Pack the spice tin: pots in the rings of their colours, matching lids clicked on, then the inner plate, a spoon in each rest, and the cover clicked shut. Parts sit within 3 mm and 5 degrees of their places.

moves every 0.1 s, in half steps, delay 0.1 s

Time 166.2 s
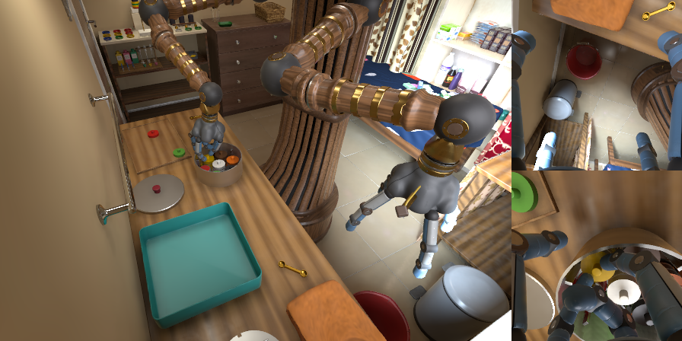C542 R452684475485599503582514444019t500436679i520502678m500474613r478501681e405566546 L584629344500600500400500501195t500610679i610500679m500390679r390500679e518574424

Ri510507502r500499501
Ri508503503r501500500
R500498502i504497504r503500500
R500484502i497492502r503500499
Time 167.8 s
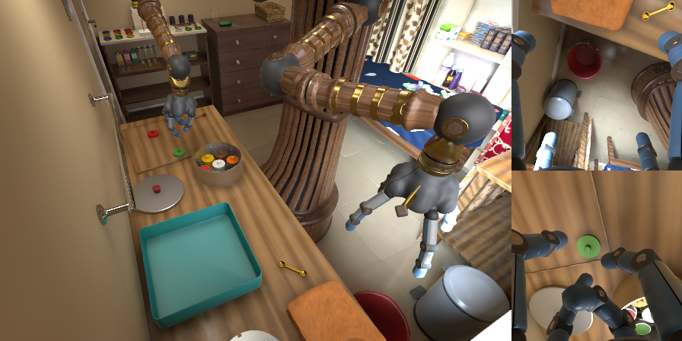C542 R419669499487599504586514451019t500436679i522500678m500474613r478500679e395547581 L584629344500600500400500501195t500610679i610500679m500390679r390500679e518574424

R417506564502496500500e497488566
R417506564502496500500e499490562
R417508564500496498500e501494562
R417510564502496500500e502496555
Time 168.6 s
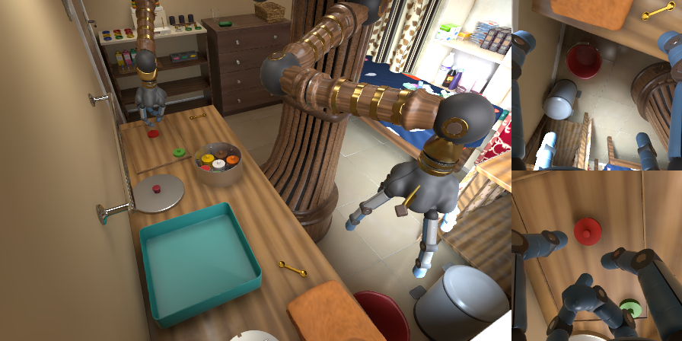C542 R382676526488599505589513457019t500436679i522500678m500474613r478500679e396545608 L584629344500600500400500501195t500610679i610500679m500390679r390500679e518574424

R463542528
R483542512e497528492
R495534506
R504518500
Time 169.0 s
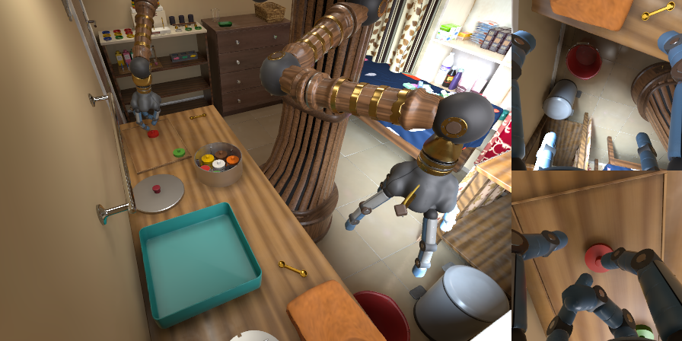C542 R377685530488599506590513457019t500436679i522500678m500474613r478500679e396551608 L583629344500600500400500501195t500610679i610500679m500390679r390500679e518574424

hold
R502498500
R502498502500498500500
hold
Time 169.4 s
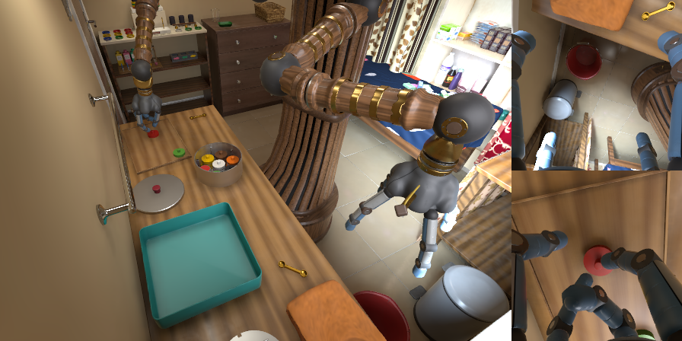C542 R377686530488599506590513458019t500436679i522500678m500474613r478500679e396551608 L583629344500600500400500501195t500610679i610500679m500390679r390500679e518574424

hold
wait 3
R502496498
hold
hold
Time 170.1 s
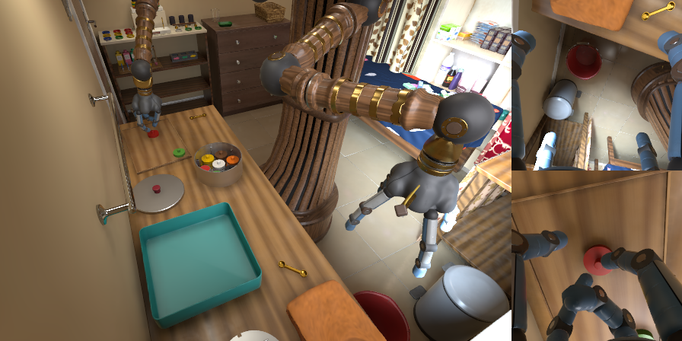C542 R377685530488599506590513458019t500436679i522500678m500474613r478500679e396551608 L583629344500600500400500501195t500610679i610500679m500390679r390500679e518574424

hold
R504510500
R504520500500502502500
R504522500
R502516502
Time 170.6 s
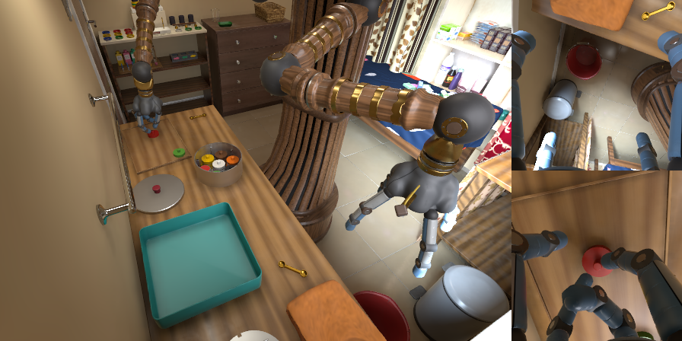C542 R377688530487599506589514458019t500436679i522500678m500474613r478500679e396554607 L583629344500600500400500501195t500610679i610500679m500390679r390500679e518574424

R502508502
hold
hold
Ri492500500r507500500
hold
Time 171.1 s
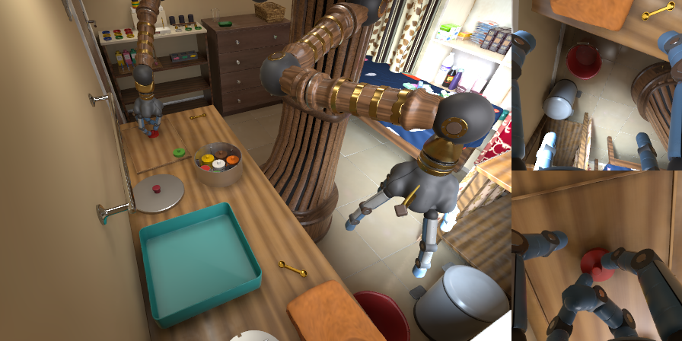C542 R377690530487599506589514457019t500436679i522500679m500474613r478500679e396555607 L583629344500600500400500501195t500610679i610500679m500390679r390500679e518574424

Ri494500500
hold
hold
Ri498500500r503499499
Rr504499498
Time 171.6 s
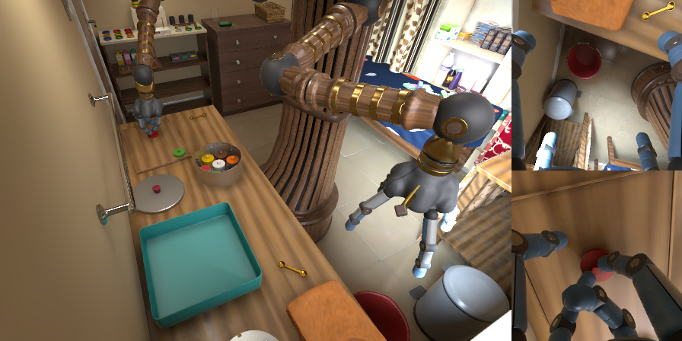C542 R377690530487599506589514457019t500436679i516500679m500474613r484500680e396555607 L583629344500600500400500501195t500610679i610500679m500390679r390500679e518574424

Ri497500499r505499497
hold
Ri496501498r505499497
Ri496501497r504500497
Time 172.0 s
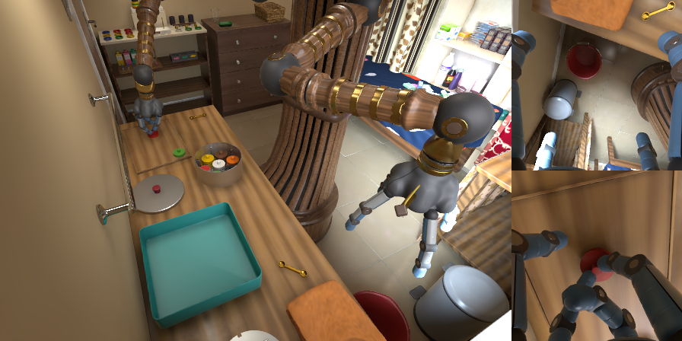C542 R377690530487599506589514457019t500436679i515500679m500474613r485500679e396555607 L583629344500600500400500501195t500610679i610500679m500390679r390500679e518574424

hold
R502496500
R502484500
R502468500
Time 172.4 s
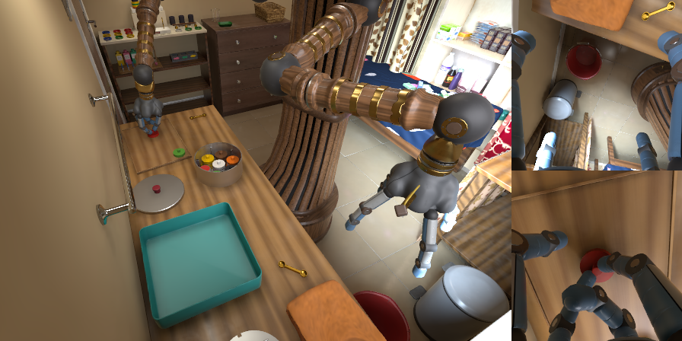C542 R377689530487599506589514457019t500436679i515500679m500474613r485500678e396554608 L583629344500600500400500501195t500610679i610500679m500390679r390500679e518574424

R502452500
R504444500e500462500 Le500500500
R502450500
R502466502
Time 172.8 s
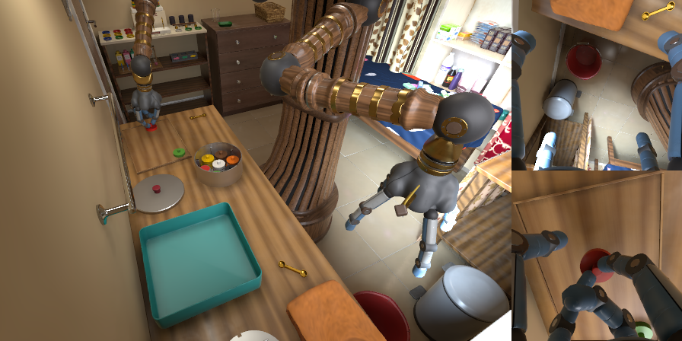C542 R377678530487599506589514457019t500436679i515500679m500474613r485500678e396546609 L584629344500600500400500501195t500610679i610500679m500390679r390500679e518574424

R502484502
hold
hold
R502498500
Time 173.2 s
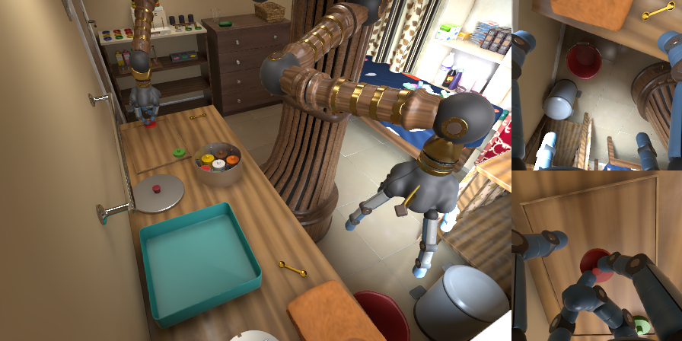C542 R377677530487599506589514457019t500436679i515500679m500474613r485500678e397545610 L583629344500600500400500501195t500610679i610500679m500390679r390500679e518574424

R504496498
R511488493500496500500
R522478482500492500500
R540476466500488500500
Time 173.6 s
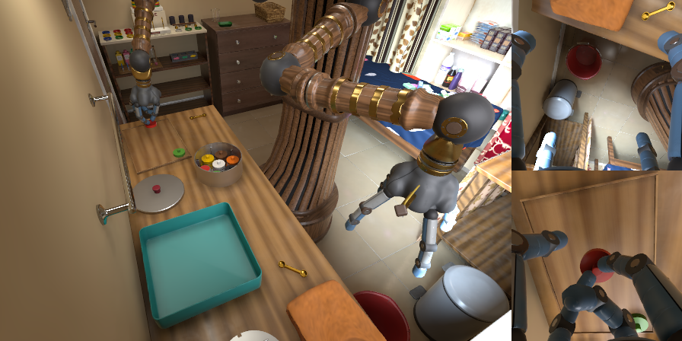C542 R379675529487599505590514459019t500436679i515500679m500474613r485500678e397544610 L583629345500600500400500501195t500610679i610500679m500390679r390500679e518574424

R556480450500482500500e495488455
R567482439502476500500e493492437
R574484431502474500500e495498433
R578486430500474500500e495502433
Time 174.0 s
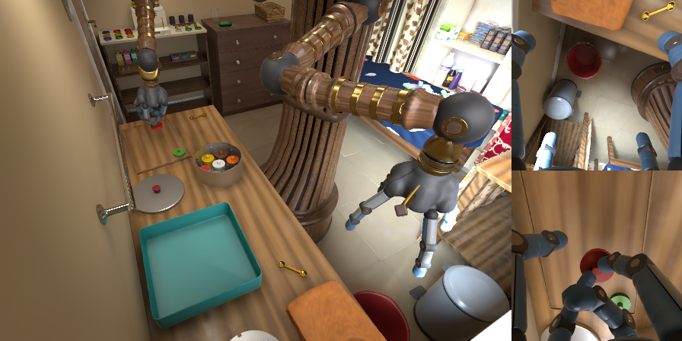C542 R393670515486599504596514476019t500436679i515500679m500474613r485500678e395541598 L583629344500600500400500501195t500610679i610500679m500390679r390500679e518574424

R578488432500474498500e497504433
R574484431500474500500e499500430
R575490434500474500500e504510424
R576486432498474500500e506506428
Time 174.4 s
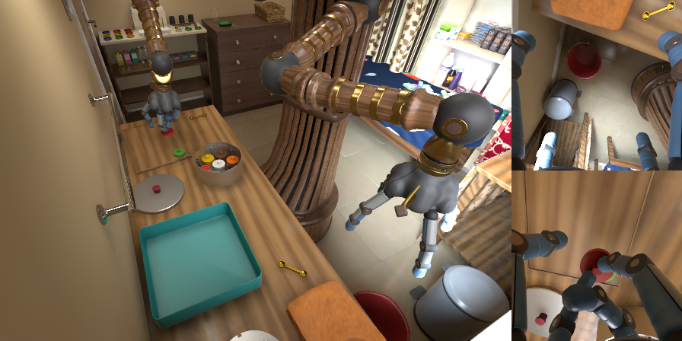C542 R409668499486599501599514495019t500436679i515500679m500474613r485500678e395541583 L584629344500600500400500501195t500610679i610500679m500390679r390500679e518574424

R576488432498474498500e508506426
R576488432500474500500
R576490432500474500500
R576490432498474500500e518512421
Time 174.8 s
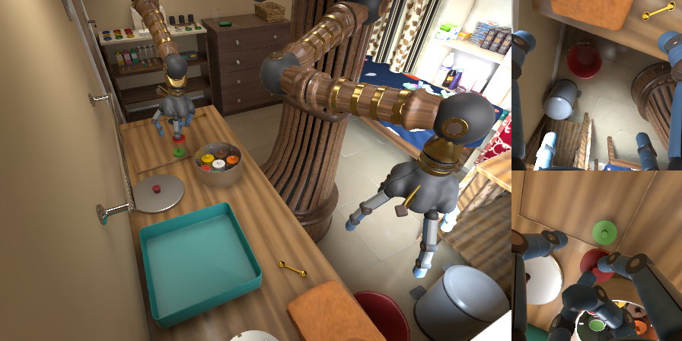C542 R426666483486599498598514515019t500436679i515500679m500474613r485500678e398543566 L584629344500600500400500501195t500610679i610500679m500390679r390500679e518574424

R574490431498474500500e523508420
R573490433500474500500e527506416
R573494435500474500500
R567500441498478500500
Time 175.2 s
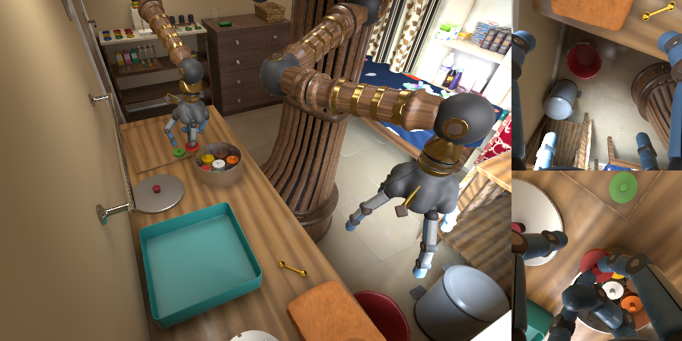C542 R442664468487599496593514535019t500436679i515500679m500474613r485500678e403544548 L584629344500600500400500501195t500610679i610500679m500390679r390500679e518574424

R555510452498482498500
R535516470498488498500
R517520488498494500500e513518475
R504512496
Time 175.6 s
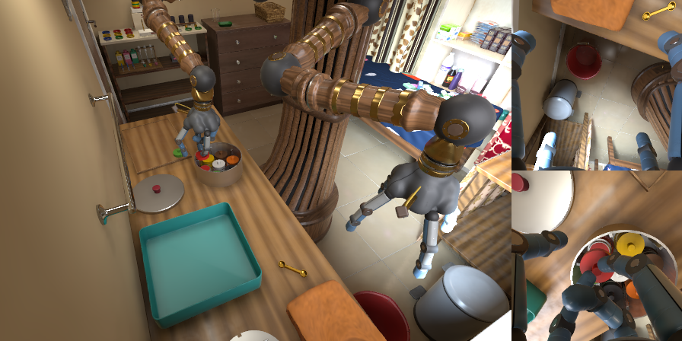C542 R451668460488599494589514543019t500436679i515500679m500474613r485500678e407548540 L584630344500600500400500501195t500610679i610500679m500390679r390500679e518574424

hold
R500496502
R502500504500498500500
hold
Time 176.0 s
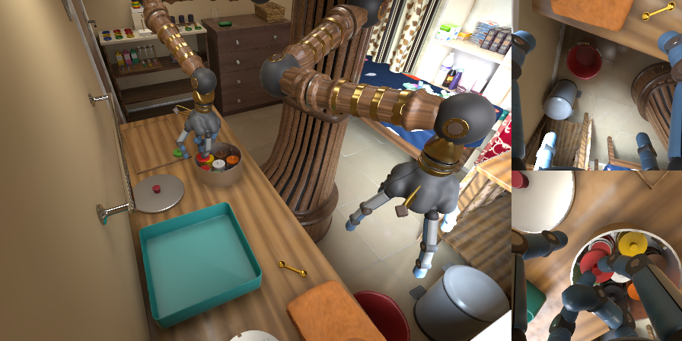C542 R451668459488599494589514544019t500436679i515500679m500474613r485500678e407548539 L584629344500600500400500501195t500610679i610500679m500390679r390500679e518575424

hold
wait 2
R500498504
R497498506
hold
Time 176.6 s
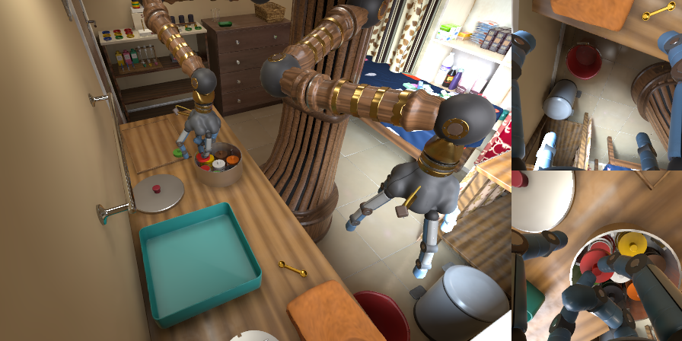C542 R450668460488599494589514544019t500436679i515500679m500474613r485500678e407548540 L584629344500600500400500501195t500610679i610500679m500390679r390500679e518575424

hold
hold
R502514500504502502500
R502532498506502505500
R502548498506500505500
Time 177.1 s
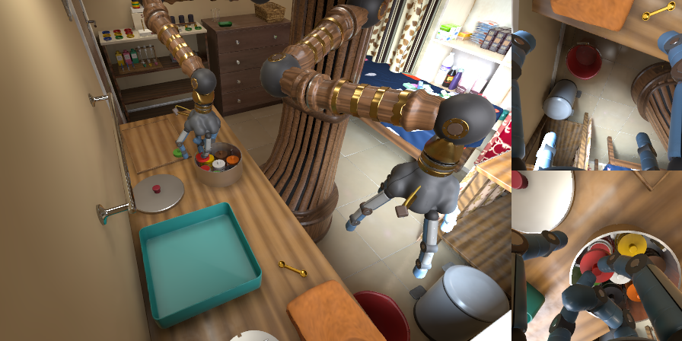C542 R450671459486599496589514544019t500436679i515500679m500474613r485500678e409551537 L584629344500600500400500501195t500610679i610500679m500390679r390500679e518575424

R500556500506500503500
R502550502e514534477
R502540504
R500526504
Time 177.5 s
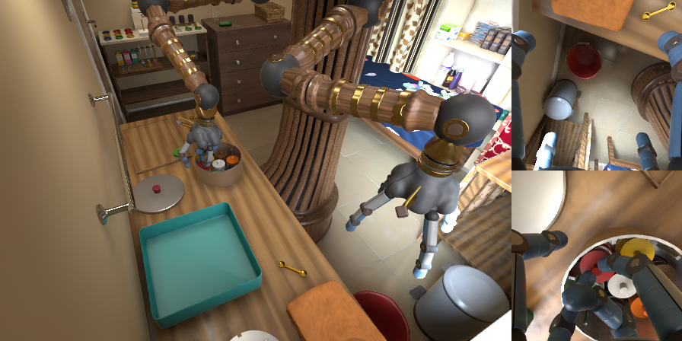C542 R450682459485599499589514544019t500436679i515500679m500474613r485500678e411557533 L584630344500600500400500501195t500610679i610500679m500390679r390500679e518575424

R502518504
R500516504
R500520504i499499501r499501503
Ri499500502r501502502
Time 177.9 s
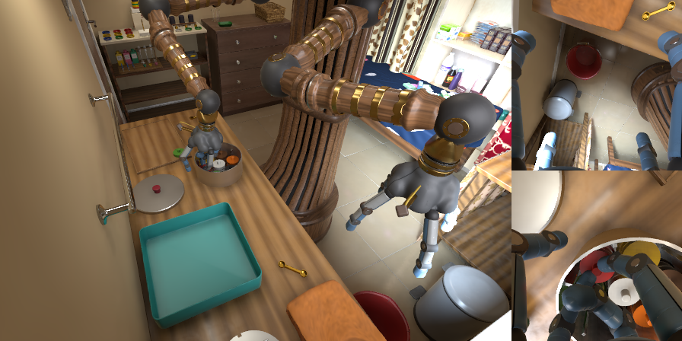C542 R451685459485599498589514544019t500436679i515500678m500474613r486499677e411559533 L584629344500600500400500501195t500610679i610500679m500390679r390500679e518575424

Ri497500501r503503501
R498508504i497501501r500504502
R497500506i497501500r498505502
R497500506i497501499r496506502
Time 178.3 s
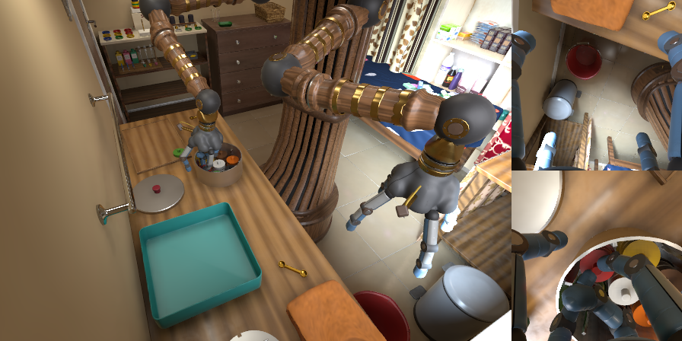C542 R451684459485599499589514544019t500436679i515500680m500474613r487499679e411559533 L584630344500600500400500501195t500610679i610500679m500390679r390500679e518575424

Ri499499498r498500500
Ri502498499r498499499
Ri503497499r498498499
Ri508498500r492499500
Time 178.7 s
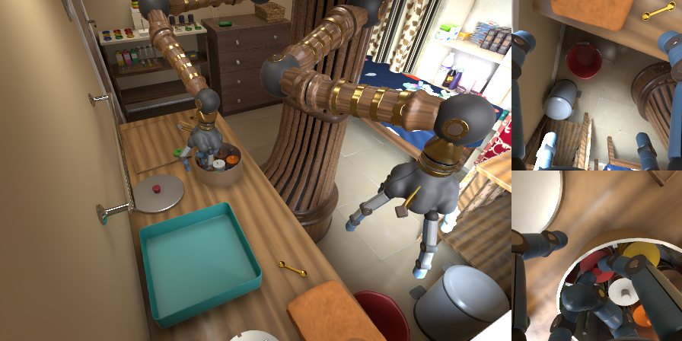C542 R451684459485599499589514544019t500436679i516500679m500474613r485500678e411559533 L584629344500600500400500501195t500610679i610500679m500390679r390500679e518575424

Ri506501500r492500500
R500498502i503502501r492501500
Rr490502501
Rr490503502
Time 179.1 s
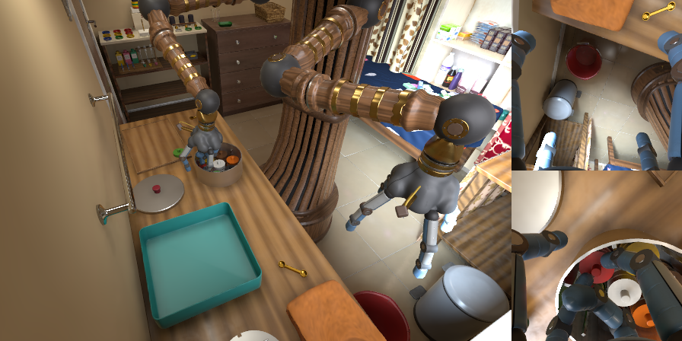C542 R450684459485599499589514544019t500436679i522500679m500474613r479500677e411559533 L584629344500600500400500501195t500610679i610500679m500390679r390500679e518575424

Ri498501500r498501502
Ri497502500r505500501
Rr508499500
Ri499500500r508499500
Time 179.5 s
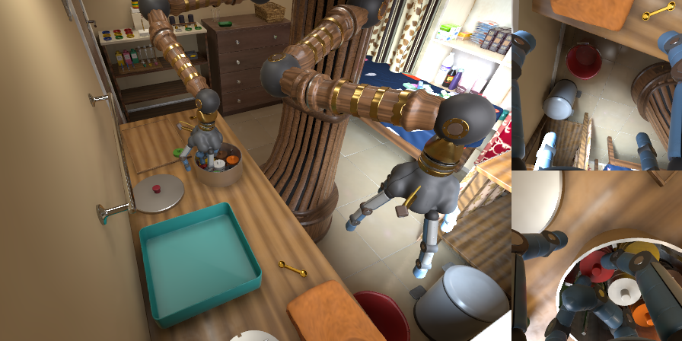C542 R451684459485599498589514544019t500436679i520501680m500474613r476501679e411559533 L584629344500600500400500501195t500610679i610500679m500390679r390500679e518575424

Ri501499500r508498500
hold
Ri502499500r500499500
Rr493501500
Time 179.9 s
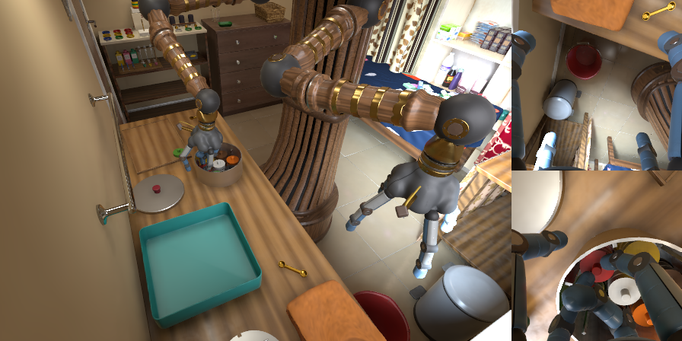C542 R451684459485599499589514544019t500436679i520501680m500474613r484499679e411559533 L584629344500600500400500501195t500610679i610500679m500390679r390500679e518575424

R500498504r492502500
R500480502r492503500
R500462502r492502501
R497448506r498500500e495466506
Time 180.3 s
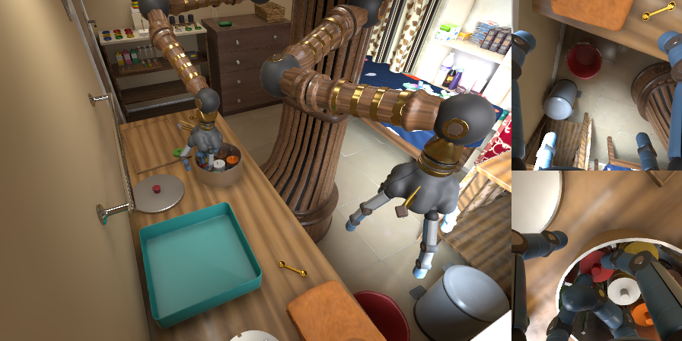C542 R450681459485599499589514544019t500436679i521500680m500474613r477502678e410556534 L584629344500600500400500501195t500610679i610500679m500390679r390500679e518575424

R493446511i501500499r502498500e491460513
R475454526498496500500e483464532 Le500502500
R459468544498494500500r503499500
R441484562498494498500
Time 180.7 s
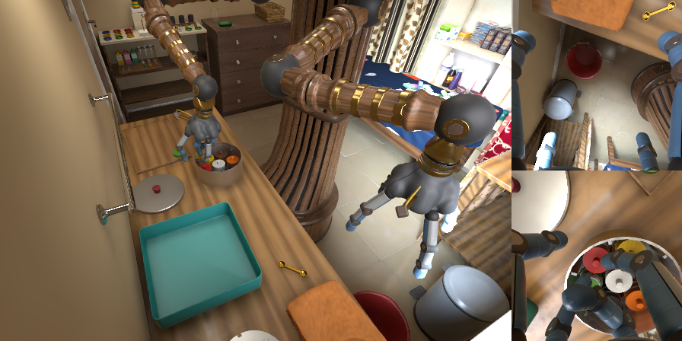C542 R447671463485599497588515546019t500436679i521500679m500474613r477500679e406548542 L584630344500600500400500501195t500610679i610500679m500390679r390500679e518575424

R428496573498492498500e462486589
R423508578498490498500e466484591
R425514579498490498500e473490588
R428522575498492498500e477500586
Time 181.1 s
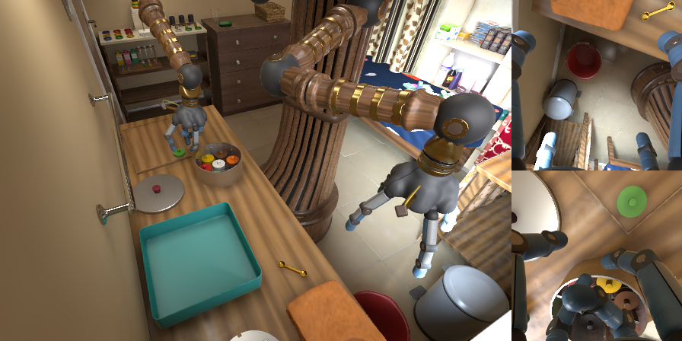C542 R431671478486599495585514551019t500436679i522500679m500474613r478500679e399544562 L584629344500600500400500501195t500610679i610500679m500390679r390500679e518574424

R432530571498492498500e482508579
R446538557498494498500e488516557
R462546540498496500500
R480544522
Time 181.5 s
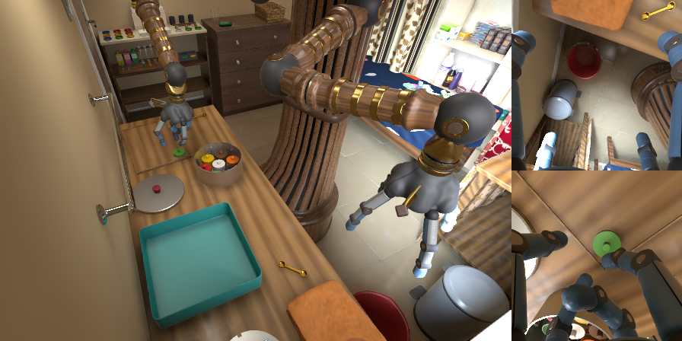C542 R418679492489599493582514556019t500436679i522500679m500474613r478500679e396547576 L584629344500600500400500501195t500610679i610500679m500390679r390500679e518575424

R493536509
R502520504
hold
R502498500498498500500
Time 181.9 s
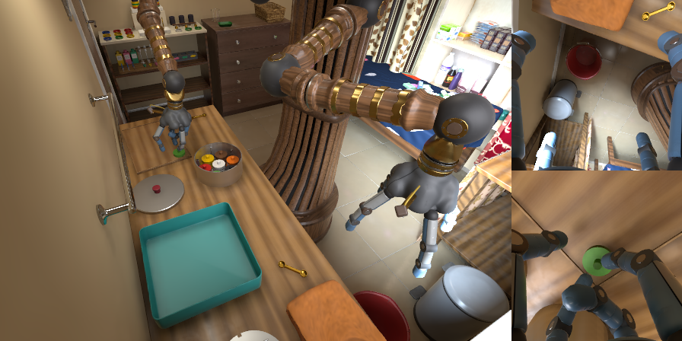C542 R416685494488599492582514556019t500436679i522500679m500474613r478500679e396551576 L583629344500600500400500501195t500610679i610500679m500390679r390500679e518574424

hold
R502498502500500500500
R502500502
R502510500
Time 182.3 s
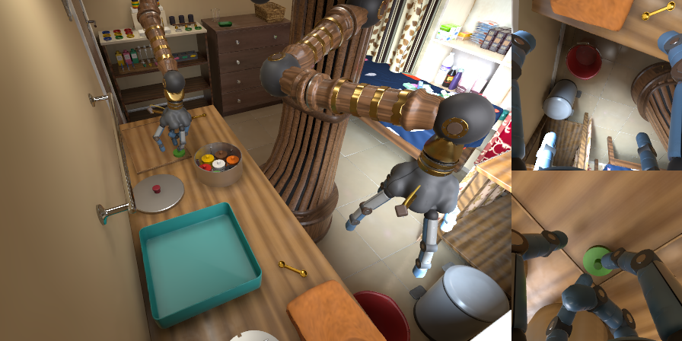C542 R416685494488599492581514557019t500436679i522500679m500474613r478500679e396551576 L584629344500600500400500501195t500610679i610500679m500390679r390500679e518575424

R504520498
R504520500
R502516502
R500508502
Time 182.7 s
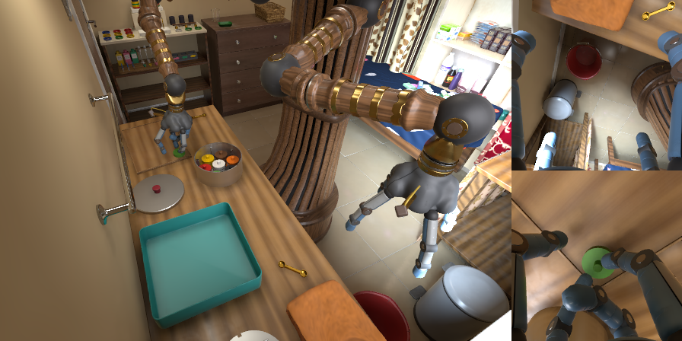C542 R416689493489599492581514557019t500436679i522500679m500474613r478500679e396554575 L584629344500600500400500501195t500610679i610500679m500390679r390500679e518575424

hold
hold
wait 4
R502498500
hold
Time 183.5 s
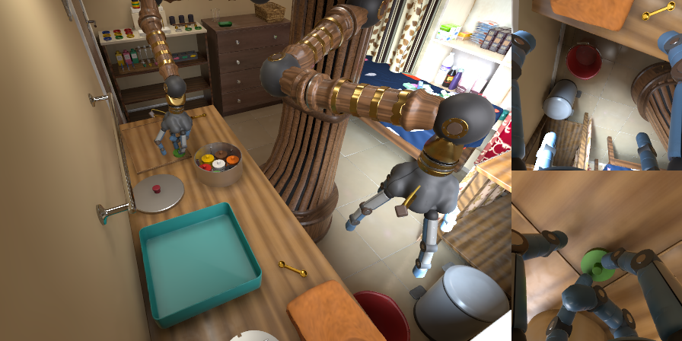C542 R416690493488599492581514557019t500436679i522500679m500474613r478500679e396555575 L584629344500600500400500501195t500610679i610500679m500390679r390500679e518575424

hold
R502500502
Ri493500500r508500500
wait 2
Rr503500500
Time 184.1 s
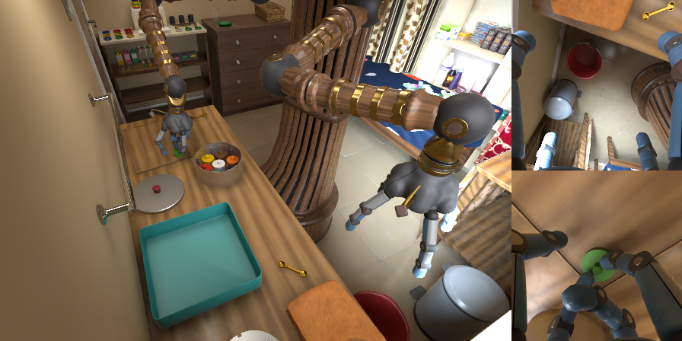C542 R416690493488599492581514557019t500436679i517500679m500474613r484500679e396555575 L584629344500600500400500501195t500610679i610500679m500390679r390500679e518575424

hold
Ri498499499r502500500
Ri497499499r502499499
Ri496498498
Ri495499498r503499498
Ri494499497
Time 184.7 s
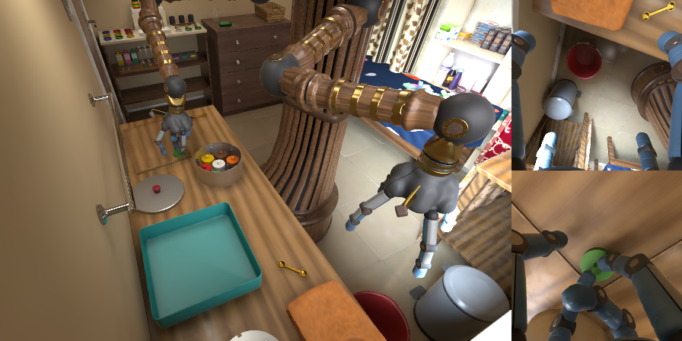C542 R416690493488599492581514557019t500436679i515499679m500474613r485499679e396555575 L584629344500600500400500501195t500610679i610500679m500390679r390500679e518575424

Ri494501497r503501497
hold
hold
R502484502
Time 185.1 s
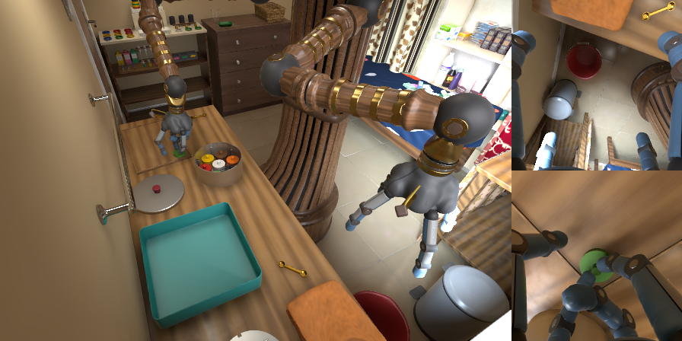C542 R416690493488599492581514557019t500436679i514500679m500474613r484500678e396555575 L584629344500600500400500501195t500610679i610500679m500390679r390500679e518575424

R502468502
R500452502e500464498 Le500500500
R500444500
R502450500
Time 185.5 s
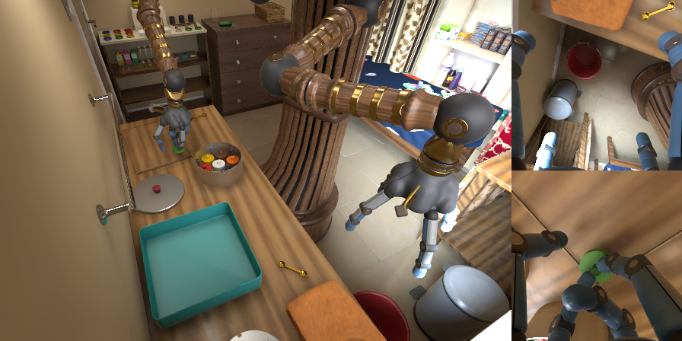C542 R416681493488599492581515556019t500436679i514500678m500474613r484500678e396547577 L584629344500600500400500501195t500610679i610500679m500390679r390500679e518574424

R502466502
R500482502
hold
hold
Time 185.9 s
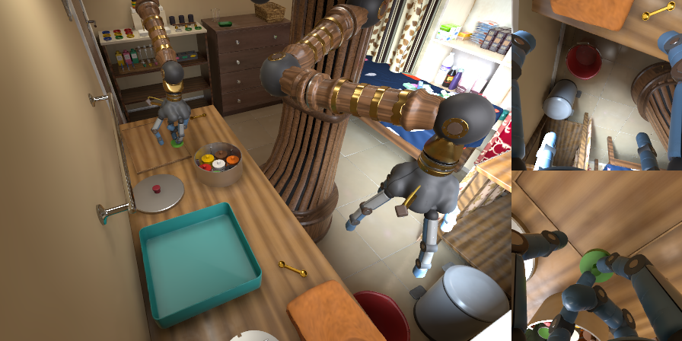C542 R416676493488599492581514557019t500436679i514500678m500474613r484500678e396544578 L584629344500600500400500501195t500610679i610500679m500390679r390500679e518574424

R511488493500496500500
R524474482500488500500
R540468466502478500500
R553470451500470500500e512484441
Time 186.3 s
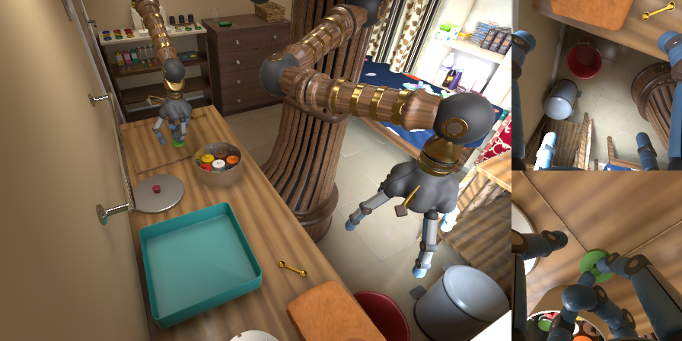C542 R421672489489599491576514564019t500436679i514500678m500474613r484500678e397541574 L583629344500600500400500501195t500610679i610500679m500390679r390500679e518574424

R562472444500466500500
R566476443500464500500
R566480443500462500500
R566482443500462498500e519498436
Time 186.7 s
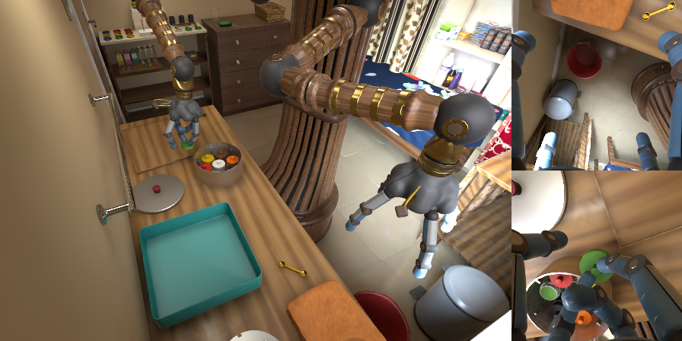C542 R435667476492599489555514582019t500436679i514500678m500474613r484500678e400539560 L584629344500600500400500501195t500610679i610500679m500390679r390500679e518574424

R566486443500464498500e523500430
R569488441498464500500e525506430
R569492441498464500500e527508432
R568496443498464500500
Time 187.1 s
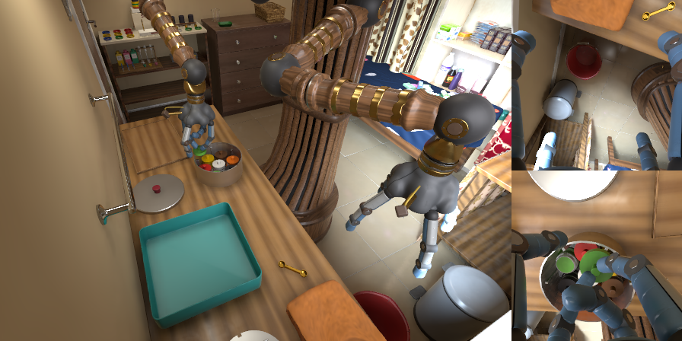C542 R450665462496599487530513594019t500436679i514500678m500474613r484500678e405538545 L584629344500600500400500501195t500610679i610500679m500390679r390500679e518574424

R562500448498466500500
R553506457500470500500
R535516470500480500500
R520518484498490500500
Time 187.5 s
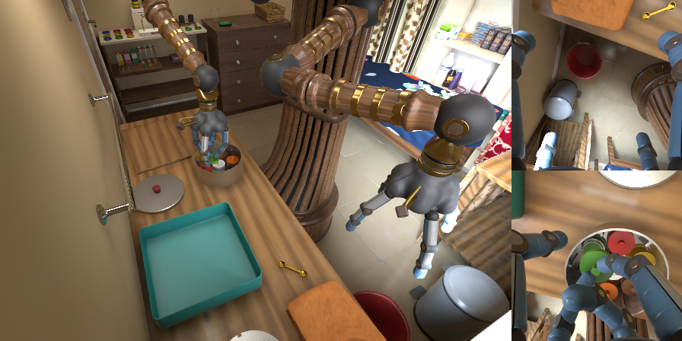C542 R462667452498599487509513599019t500436679i514500678m500474613r484500678e411542534 L584630344500600500400500501195t500610679i610500679m500390679r390500679e518574424

R509512495498496500500
hold
hold
hold
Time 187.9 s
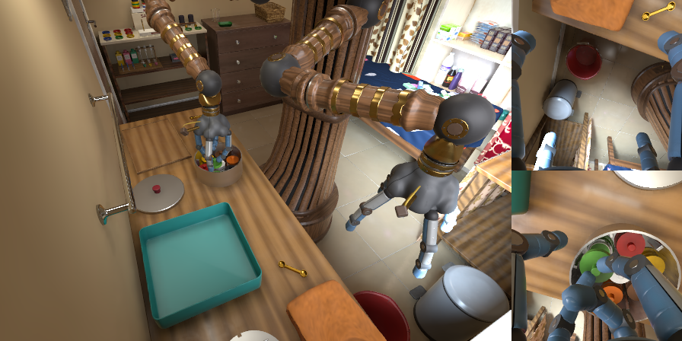C542 R463668451499599487507513599019t500436679i514500678m500474613r484500678e411544533 L584629344500600500400500501195t500610679i610500679m500390679r390500679e518574424

R500514504e503510494
R502532504498498500500e503522492
R502548504e503538492
R500554502e505546488
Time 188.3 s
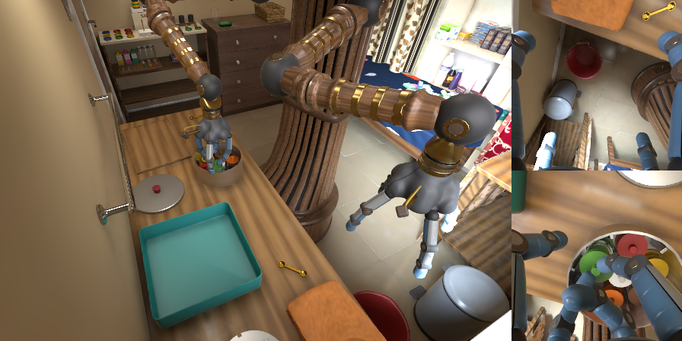C542 R463675451499599486506514599019t500436679i514500678m500474613r484500678e412548531 L584629344500600500400500501195t500610679i610500679m500390679r390500679e518574424

R500550504500500500500e507542489
R500536502e505528492
R502524504
R502516504
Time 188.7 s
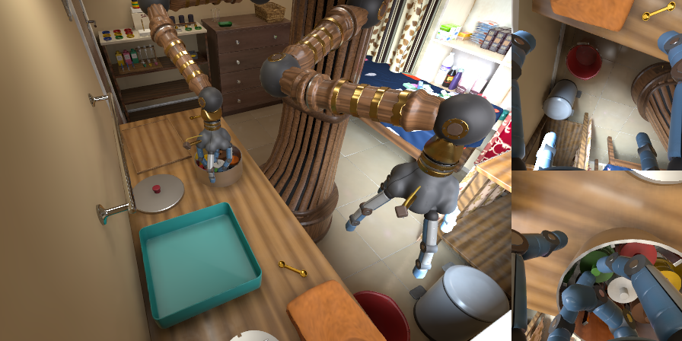C542 R463684451499599486506514599019t500436679i513500678m500474613r484500678e413554530 L584630344500600500400500501195t500610679i610500679m500390679r390500679e518575424

R500514502
R500518504i503500501r502500501
R500518504i505500503r506500500
R500516504i506500504r508500499
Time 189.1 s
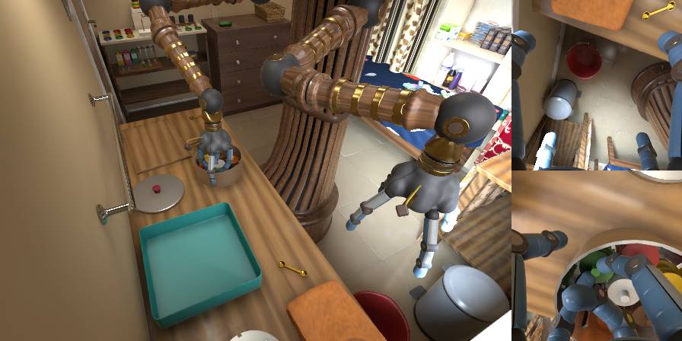C542 R463685451499599486506514599019t500436679i514500678m500474613r486500678e413555530 L584629344500600500400500501195t500610679i610500679m500390679r390500679e518575424

R498506502r508501499
R496498504r506501500
R496498504i504501503r504502499
hold
